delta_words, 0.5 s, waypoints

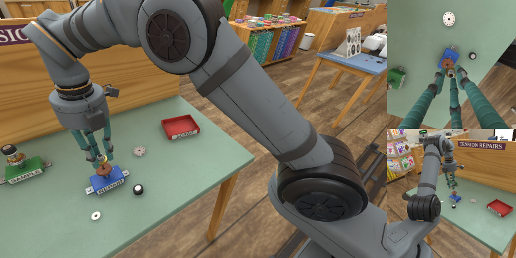R -225 405 337, -1 100 -1, 96 1 30, 30. Base. Camera 1400, 5 65 76, 100 -7 0

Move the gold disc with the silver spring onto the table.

R right 46 down 64 near 62 tipaway 0 close 6 B500500500
